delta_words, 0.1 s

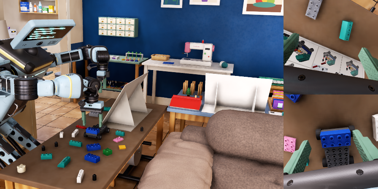R -232 566 1397, 2 100 1, -98 1 21, 77. L -234 488 1808, 0 100 0, 10 0 99, 110. Base. Camera 655, 1 28 96, 100 -4 0

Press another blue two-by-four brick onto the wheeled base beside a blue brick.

R right 4 down 5 near 28 ccw 8 open 1 L right 0
